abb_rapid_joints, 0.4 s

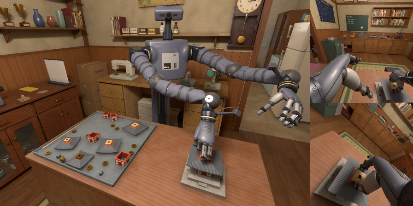R joints 69 -7 -56 33 13 -79 74, 737 -65 117, -1 -1 -100, 80 -60 0, 38, tips 15 19 124, 24 71 126, 6 72 125, -10 42 56, -22 42 51. L joints 73 17 -33 32 91 -58 -16, 787 146 293, 3 -70 -71, -93 24 -28, 96, tips 15 12 123, 21 -106 124, 4 -106 125, -13 -107 122, -28 -104 102. Torso joints 712. Base. Camera 1151 -387 580, -88 23 -42, 26 97 -1
T_ROB_R: MoveAbsJ [68.8,-6.7,-56.2,33.1,13.2,-78.8,73.7], vmax, fine, tool0;
T_ROB_R: g_MoveTo 37.6;
T_ROB_R: Set_thumb [14.9,18.9,124.2];
T_ROB_R: Set_index [23.5,71.4,125.6];
T_ROB_R: Set_middle [6.2,71.7,125.0];
T_ROB_R: Set_ring [-10.1,42.1,56.4];
T_ROB_R: Set_little [-21.7,41.5,51.2];
T_ROB_L: MoveAbsJ [73.4,17.2,-33.1,32.0,91.1,-58.2,-15.9], vmax, fine, tool0;
T_ROB_L: g_MoveTo 96.0;
T_ROB_L: Set_thumb [15.1,12.0,123.1];
T_ROB_L: Set_index [21.1,-105.7,124.2];
T_ROB_L: Set_middle [4.0,-106.2,125.3];
T_ROB_L: Set_ring [-12.5,-106.9,121.5];
T_ROB_L: Set_little [-28.1,-104.4,102.2];
Set_torso [712.0];
Set_base [0.0,0.0,0.0];

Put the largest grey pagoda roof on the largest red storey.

T_ROB_R: MoveAbsJ [70.3,-8.1,-58.9,28.5,15.9,-75.6,74.6], vmax, fine, tool0;
T_ROB_R: g_MoveTo 23.0;
T_ROB_R: Set_thumb [16.7,39.4,120.1];
T_ROB_R: Set_index [22.9,60.4,122.9];
T_ROB_R: Set_middle [6.3,62.0,122.1];
T_ROB_R: Set_ring [-10.6,41.6,56.9];
T_ROB_R: Set_little [-21.1,40.7,51.9];
T_ROB_L: MoveAbsJ [73.4,17.3,-33.1,32.2,91.1,-58.3,-15.7], vmax, fine, tool0;
Set_torso [710.6];
